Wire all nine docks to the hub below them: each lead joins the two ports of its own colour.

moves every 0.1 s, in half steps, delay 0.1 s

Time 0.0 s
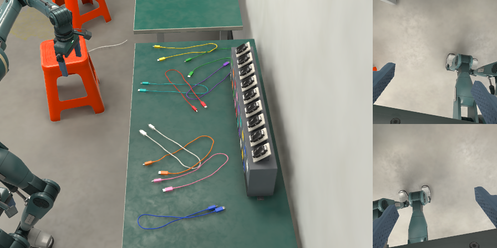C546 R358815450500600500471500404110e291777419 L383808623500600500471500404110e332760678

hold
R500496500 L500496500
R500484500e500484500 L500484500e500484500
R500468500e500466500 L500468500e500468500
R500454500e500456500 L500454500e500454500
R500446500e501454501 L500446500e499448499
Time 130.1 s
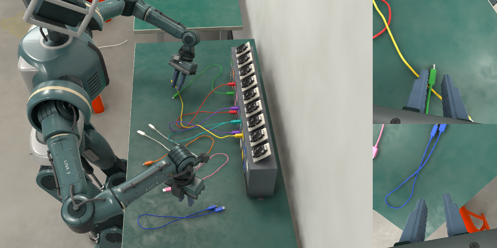C546 R492818473505600507583500445024e424775434 L480849634468588465426500567020e433779685

L500512500500498500500
L499522499500496500500
L499530499500494500500
L501532499
L500530500
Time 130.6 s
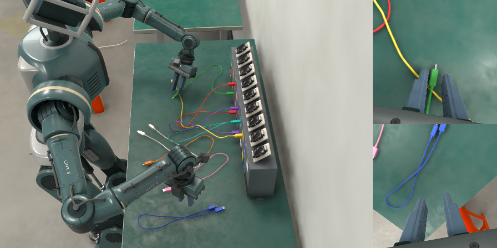C546 R492818473505600507583500445024e424775434 L480855634469588464424500565020e433781684

L500524500
hold
L500504500
hold
L500500500500500500480
hold
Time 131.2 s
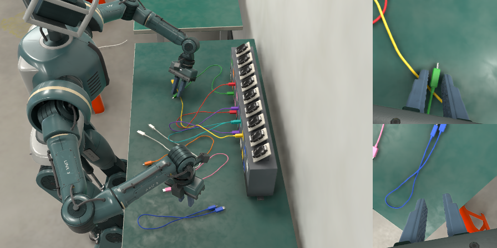C546 R492818473505600507583500445024e424775434 L480858634470588464424500565020e433783684

hold
hold
hold
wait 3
L500482500
L500462500
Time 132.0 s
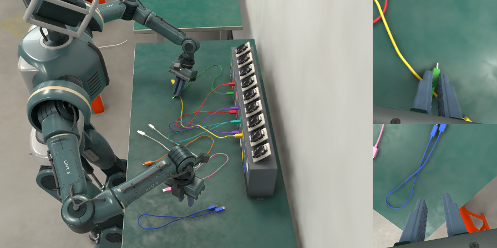C546 R492818473505600507583500445024e424775434 L480858634469588464424500565009e433782684

L501434501500498500500
L504418501500494500500e492462517
L509426505500482500500
L515446511499470501500
L519466515499462501500
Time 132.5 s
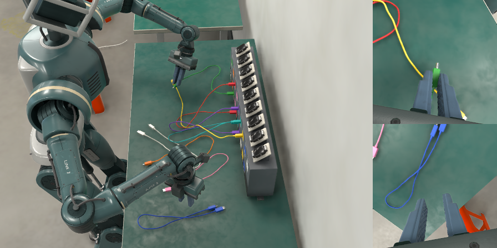C546 R492818473505600507583500445024e424774434 L481841634473588462419500558009e430774688

L524476516500460500500
L525482514500460500500
L522484514500460500500
L522482514500460500500
L524482516500460500500
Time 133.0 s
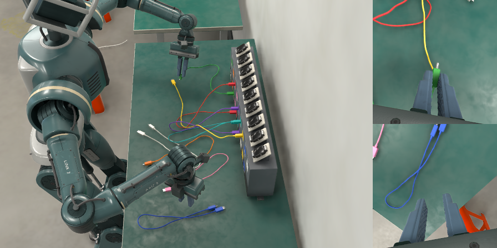C546 R492818473505600507583500445024e424774434 L487835638488588454403500526009e425771691

L524482516500460500500
L521484516500460500500
L519484515500462500500
L518486513500466500500
L518486510500470500500
